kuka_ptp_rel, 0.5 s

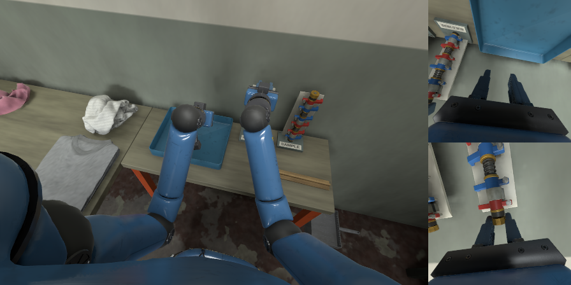R joints -28 23 104 -37 -61 30, 691 -22 288, 96 -8 -27, 9 100 0, 26. L joints -8 11 125 -5 -91 5, 585 169 200, 71 0 -71, 1 100 0, 40. Torso joints 602. Base. Camera 100 17 756, 56 13 -82, 23 -97 0

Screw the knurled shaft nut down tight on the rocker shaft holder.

R: PTP_REL {A1 -4.30, A2 4.37, A3 -7.13, A4 -15.20, A5 -7.77, A6 12.58}
R: GRIP(16.4)
L: PTP_REL {A1 -0.02, A2 -0.02, A3 0.06, A4 -0.02, A5 -0.02, A6 0.01}
